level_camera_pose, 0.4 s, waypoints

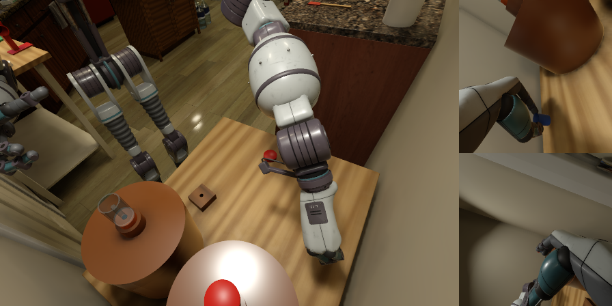R -402 254 317, 97 -21 13, 16 14 -98, 119, tips 21 -14 152, 30 130 154, 6 130 155. L 165 553 164, 44 90 -6, 12 0 99, 11, tips 21 -35 153, 23 -77 155, 9 -55 78. Base. Camera 628, -9 77 63, 99 11 0
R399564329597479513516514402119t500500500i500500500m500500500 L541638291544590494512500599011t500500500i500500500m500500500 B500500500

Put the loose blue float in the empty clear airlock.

L519605292542590489527500596000t501488498i501512497
